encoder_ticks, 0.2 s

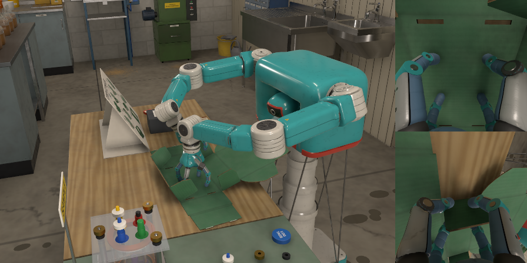R joints 84 30 -78 71 -62 96 100, 424 -87 52, -54 8 -84, -59 68 45, 33, tips 0 -24 123, 23 0 123, 0 23 123, -23 0 123. L joints 82 26 -75 75 -96 84 110, 511 63 15, 0 0 -100, 70 72 0, 86, tips 0 50 123, 50 0 123, 0 -50 123, -49 0 123. Torso joints 373. Base. Camera 911 1197 777, -32 -85 -43, -93 37 -3
2999,2390,1157,2850,1338,3139,3187,33,0,-24,123,23,0,123,0,23,123,-23,0,123,2980,2347,1194,2899,951,3004,3299,86,0,50,123,50,0,123,0,-50,123,-49,0,123,373,0,0,2048

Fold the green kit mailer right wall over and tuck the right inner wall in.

3030,2460,1139,3047,1231,3022,3309,33,0,-24,123,24,0,123,0,23,123,-23,0,123,2970,2345,1186,2898,940,2991,3301,86,0,50,123,49,0,124,0,-49,124,-51,0,124,373,0,0,2048
